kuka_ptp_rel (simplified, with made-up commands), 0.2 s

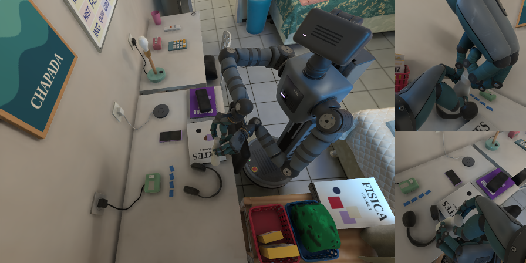R joints 107 9 -96 97 -100 94 -12, 462 41 982, 29 43 -85, 33 -88 -33, 25, tips 15 26 125, 23 68 125, 7 66 126, -10 43 56, -22 42 51. L joints 29 19 -69 117 -56 -100 119, 478 66 934, 89 -10 -44, -35 -77 -53, 34, tips 15 -22 124, 24 -70 125, 6 -73 125, -10 -43 56, -22 -42 51. Torso joints 677. Camera 578 407 1739, -4 -50 -87, -95 29 -12

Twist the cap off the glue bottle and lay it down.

R: PTP_REL {A1 1.37, A2 3.85, A3 -3.68, A4 10.73, A5 -12.65, A6 -5.09, A7 -10.84}
R: GRIP(10.1)
L: PTP_REL {A1 0.08, A2 -0.02, A3 0.06, A4 0.11, A5 0.07, A6 -0.05, A7 -0.15}
L: GRIP(19.5)
SET_torso({t1 -0.9})
